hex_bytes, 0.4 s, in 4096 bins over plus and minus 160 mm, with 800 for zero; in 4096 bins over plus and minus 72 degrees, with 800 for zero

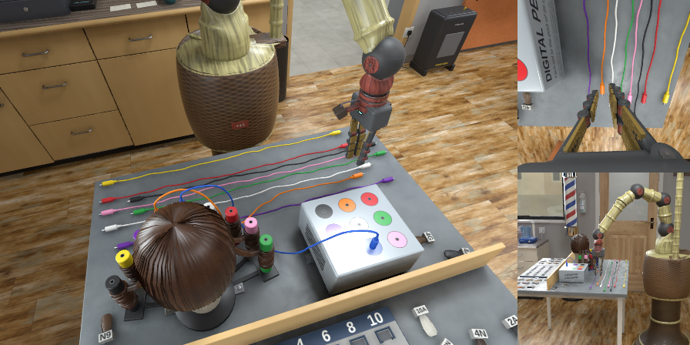R 254 581 593, 3 100 1, -34 0 94, 22. Base. Camera 674, -2 74 68, 100 2 0

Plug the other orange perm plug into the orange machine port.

8047FE859800800800D55800800800
